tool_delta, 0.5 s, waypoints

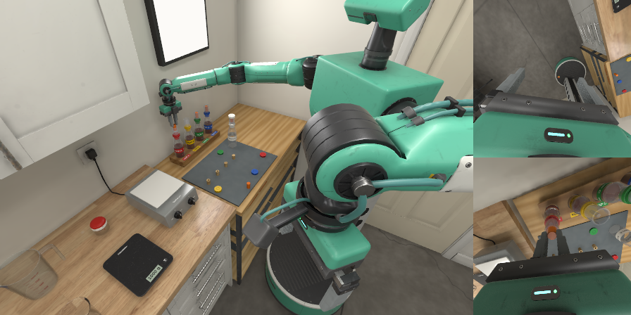R -355 669 1114, 0 100 0, 64 0 76, 18. L 101 343 172, 0 100 0, -30 0 95, 110. Base. Camera 932, -1 64 77, 100 1 0

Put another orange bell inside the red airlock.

R500499505500500500482 L500500500500500500500 B500500500
